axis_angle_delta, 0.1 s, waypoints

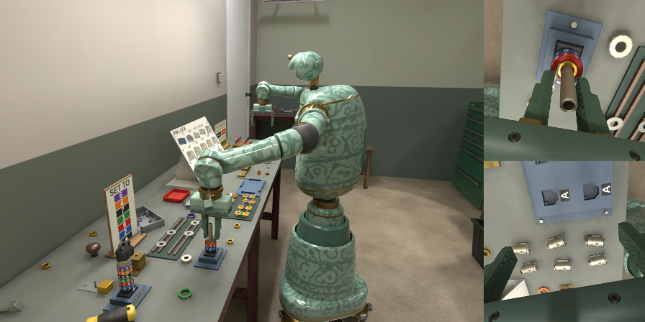R 399 -399 198, 1 0 -100, -100 -10 -1, 110. L 345 710 79, 1 0 -100, 100 2 1, 24. Base. Camera 68 1474 558, 23 -93 -30, -97 -24 0

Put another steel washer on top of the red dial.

right position: 0.0 0.0 0.0; rotation: -0.81 -0.16 0.57 0.4
left position: 0.0 -0.6 0.2
base: 0.0 -0.1 0.0
